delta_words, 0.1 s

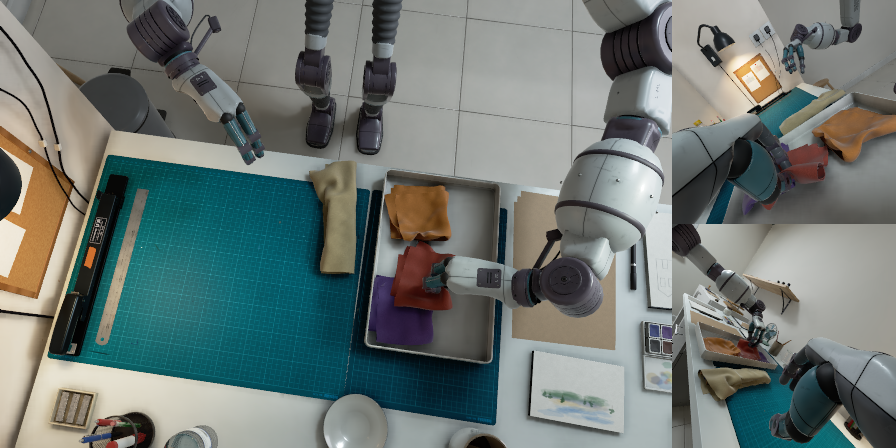R -170 895 437, 30 87 -40, 52 -50 -69, 50, tips 21 23 153, 30 93 155, 6 93 155. L 223 980 178, -25 97 3, 96 26 -13, 0, tips 21 -49 151, 30 -70 154, 6 -69 154. Base. Camera 1038, 1 96 29, 100 -1 0

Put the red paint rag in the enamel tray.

R right 0 open 1t500500500i500500500m500500500 L left 3 down 5 ccw 1 tipright 3t502490497i500510496m500505498 B500500500
